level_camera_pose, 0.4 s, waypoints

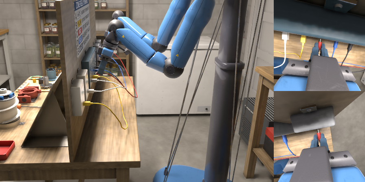R -194 397 1820, -36 93 -1, -3 0 100, 11. L -173 398 1335, -35 93 -1, -4 0 100, 11. Base. Camera 601, 0 35 94, 100 -1 0
R452599705464593499497500600011 L457599584465593499496500600011 B500500500

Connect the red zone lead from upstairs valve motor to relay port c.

R449599705464593499497500600000 L454599584464593499496500600000
